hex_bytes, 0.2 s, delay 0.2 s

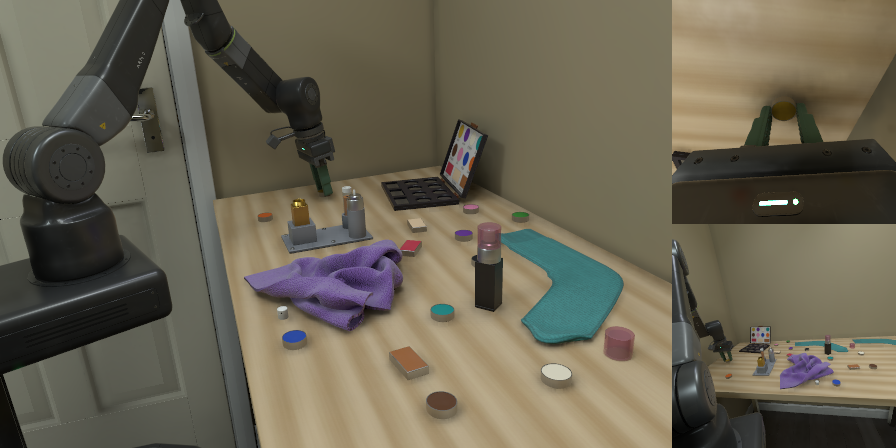R -59 371 1289, 16 99 7, -40 0 92, 31. Base. Camera 391, -3 34 94, 100 8 0

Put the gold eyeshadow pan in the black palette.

6CF78173A8127FB866C18800800800
